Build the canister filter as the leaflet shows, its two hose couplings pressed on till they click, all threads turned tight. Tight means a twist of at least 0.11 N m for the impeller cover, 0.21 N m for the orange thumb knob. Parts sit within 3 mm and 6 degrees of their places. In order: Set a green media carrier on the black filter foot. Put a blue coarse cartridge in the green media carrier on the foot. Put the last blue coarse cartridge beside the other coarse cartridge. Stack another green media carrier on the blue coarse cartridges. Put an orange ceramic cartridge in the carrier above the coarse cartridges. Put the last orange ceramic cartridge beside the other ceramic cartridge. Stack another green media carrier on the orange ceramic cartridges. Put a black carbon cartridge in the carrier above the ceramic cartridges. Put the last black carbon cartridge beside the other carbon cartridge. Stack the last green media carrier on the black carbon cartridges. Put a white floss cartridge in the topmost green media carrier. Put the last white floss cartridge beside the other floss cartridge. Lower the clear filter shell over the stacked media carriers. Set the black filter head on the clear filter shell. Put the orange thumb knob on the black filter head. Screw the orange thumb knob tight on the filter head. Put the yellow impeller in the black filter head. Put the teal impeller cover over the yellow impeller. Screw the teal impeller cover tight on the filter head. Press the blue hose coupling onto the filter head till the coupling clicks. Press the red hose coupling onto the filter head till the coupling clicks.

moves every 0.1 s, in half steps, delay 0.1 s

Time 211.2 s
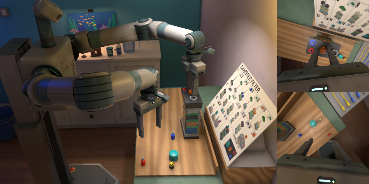C531 R503683470500600500421500438088e463586400 L556667518500600500545500411037e503605586

L496496502500366500500e497490490
L496498502500368500500
L498496502500368500500
L496498502500368500500e497492490
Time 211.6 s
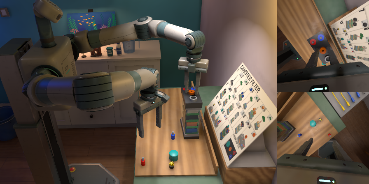C531 R503683470500600500421500438088e463586400 L556667518500600500596500471037e503603585

L496498502500368500500
L496498502500368500500
L496498502500368500500e497492490
L498498502500368500500
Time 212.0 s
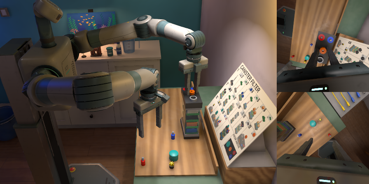C531 R503683470500600500421500438088e463586400 L556667518500600500588500548037e502602585

L498496502500368500500
L498496502500366500500e497492488
L498498502500366500500
L496498502500368500500e495486490
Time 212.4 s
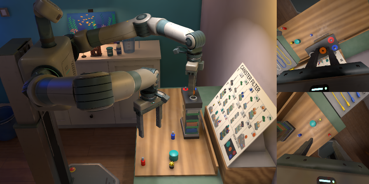C531 R503683470500600500421500438088e463586400 L556666518500600500526500597037e502600584

L496498502500368500500
L498496504500368498500
L498498504500368498500e496488492
L498498502498368500500
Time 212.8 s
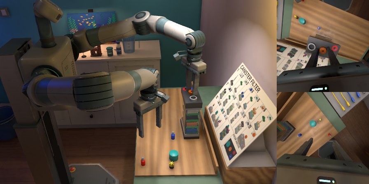C531 R503683470500600500421500438088e463586400 L556666518500600500458500591037e501597584

L498498502498368500500e495486488
L496496502498382500497
L496498502500454500500
L496498502500536500497
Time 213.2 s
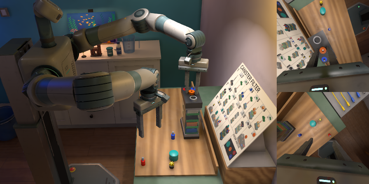C531 R503683470500600500421500438088e463586400 L556666518500600499404500529034e500593583

L498498504500596500500e506520496
L498498504500618500497
L498498502500624500500
L496498502500626500497e504520498
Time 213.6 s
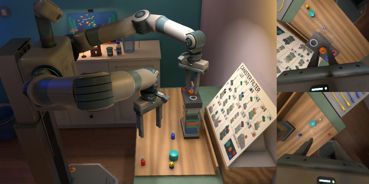C531 R503683470500600500421500438088e463586400 L556666518500600500432500573030e500595584

L498498502500626500500
L498498502500626500500
L498498502500626500500e502518496
L498498502500626500500
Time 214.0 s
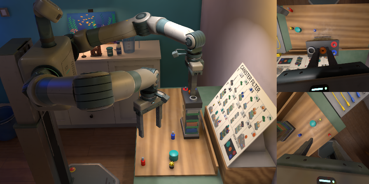C531 R503683470500600500421500438088e463586400 L556666518500600500501500600029e501598584

L496498502500626500500
L496498502498626500500e504516498
L496498502500626500500
L496498502500626500500
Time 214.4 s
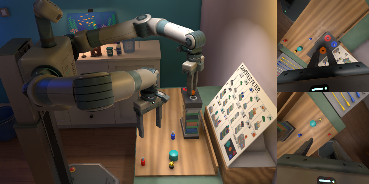C531 R503683470500600500421500438088e463586400 L556666518500600500569500572029e502600584

L496498502500626500500e504516494
L498500502500626500500
L498500502500626500500
L496500502500620500500e502512496
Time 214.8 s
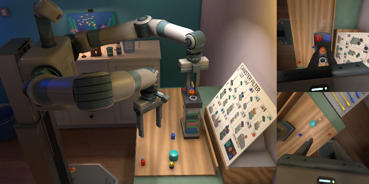C531 R503683470500600500421500438088e463586400 L556666518500600501600500505028e502602585

L496498502500584502500
L500496504500544500500
hold
hold
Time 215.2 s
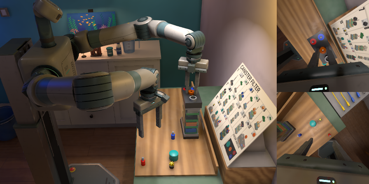C531 R503683470500600500421500438088e463586400 L556667518500600501592501460029e503603585

hold
L498498504500534498497
L500498504500566500500
L500498504500590500500
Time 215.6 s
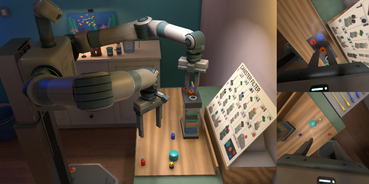C531 R503683470500600500421500438088e463586400 L556667518500600501586500450029e503604585

L500498502498590500500e502508494
L498498500498564500497
L498498500500534500500
hold
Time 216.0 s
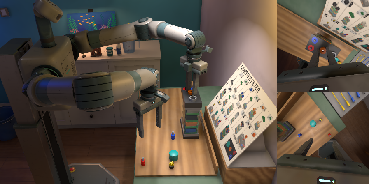C531 R503683470500600500421500438088e463586400 L556667519500600500555500417029e503605585

hold
hold
L498498500498534498500
L498498500498568498500
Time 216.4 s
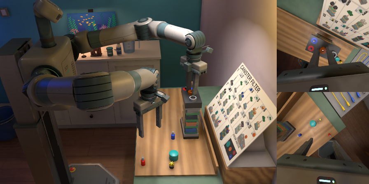C531 R503683470500600500421500438088e463586400 L556667518500600501552501415029e503605585

L498498502498592500507
L498498502500592500500e502508492
L500498502500566500500
L498498500500534500507
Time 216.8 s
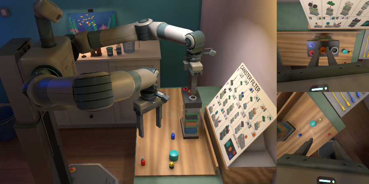C531 R503683470500600500421500438088e463586400 L556667518500600500505500400028e503606585

hold
hold
L496498502500502498507
hold
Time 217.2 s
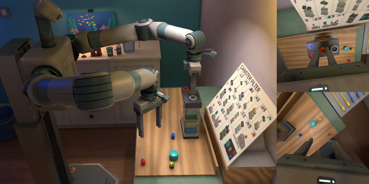C531 R503683470500600500421500438088e463586400 L556667518500600500497500400028e503606585

hold
hold
L496498502500534500500
L496498502500568500500
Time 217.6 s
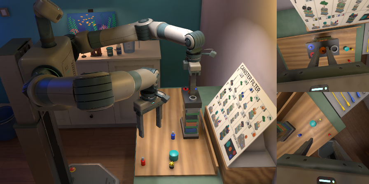C531 R503683470500600500421500438088e463586400 L556667518501600500496500400028e503606586

L498498502500592500500e502506492
L498498502500592500507
L498498502500566500500
hold
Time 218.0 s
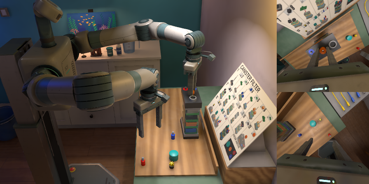C531 R503683470500600500421500438088e463586400 L556667518501600500449500414029e503606586

L498498502500512500500
L498498502500504500507
hold
L498498502500500500507
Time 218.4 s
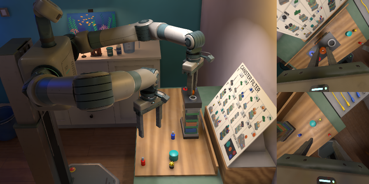C531 R503683470500600500421500438088e463586400 L556667518500600500441500420028e503607585

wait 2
L498498504500500500510
L498498504500500500509
hold
L496498502
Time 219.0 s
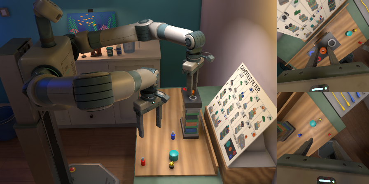C531 R503683470500600500421500438088e463586400 L556667518500600500440500420037e503607585

R498498502500500500495 L496494502
R506506498498504500500 L496482502
R514514491498508500496 L496468502
R527528483500516500500e512530497 L489460511500496500500
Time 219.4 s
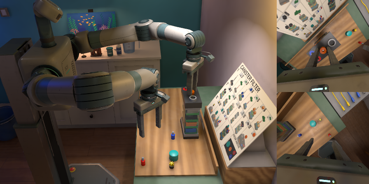C531 R503683470500600500421500439083e463586401 L556666518500600500441500420037e503606585

R541540474500524500496e513554487 L477462521500492500500
R552554465500532500500e517564487 L458478542500484500500
R562564459500538498496e520558495 L439494561498478500500
R566568457500540498500 L422508580498472500500e494496618
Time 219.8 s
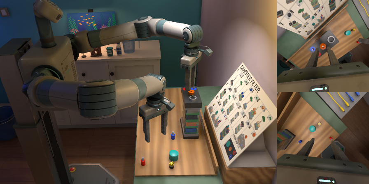C531 R510690465499600500414500449075e465593399 L553660521501600500444501417037e503603590

R566568459498538498496 L411512593500470500500e487498627
R556562463498534498500 L405514599500466502500e481500627
R544558470500526498496e520550505 L401514599500466502500e476504623
R527548481500516498500e514552499 L401516599500464504500e470506620
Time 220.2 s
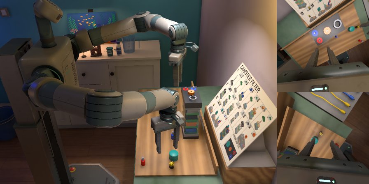C531 R522702458499600500404499471067e469601400 L539662536502600500459501409037e501602612

R512538491500508498496e510548497 L401516599500466504500e464506616
R502522498 L401518599500466504500
R500508502500502498496 L403516599500466502500
R500500502 L411514591500468502500
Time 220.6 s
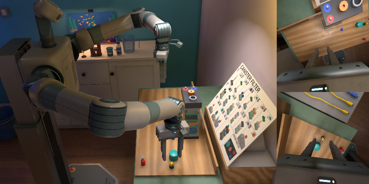C531 R525710455500600500403500478059e470608399 L522665552501600500479500402037e495602633

R498498502500500500496 L422512578500472502500
L439510559500478502500
R498498500500500500496 L456506540500484502500
L475502523
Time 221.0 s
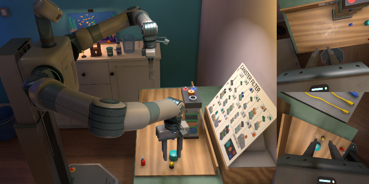C531 R525710455500600500402500478051e470609399 L510667565501600500495500400037e487604649

R498498500500500500496
hold
R498498500500500500496
hold
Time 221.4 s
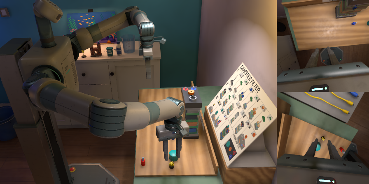C531 R525710455500600500402500478043e470609399 L506668569500600500500500400037e485604652

R498498500498500500497
hold
hold
hold
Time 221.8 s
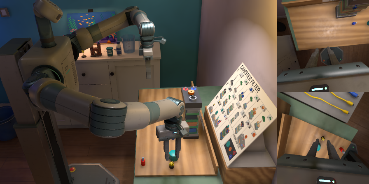C531 R525710455500600500402500478036e470609399 L506668569500600500500500400037e485604652

hold
L498498498
hold
hold
hold
